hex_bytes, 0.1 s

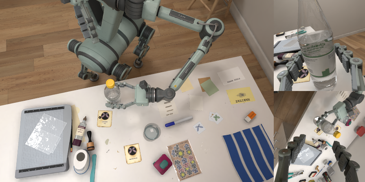R -137 517 412, 21 85 -49, 53 -52 -67, 70. L -78 724 269, -99 13 2, 2 -4 100, 74. Camera 810, 4 93 37, 100 -5 0

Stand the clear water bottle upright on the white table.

80080080080080080065E7FC8007DF80080080022A
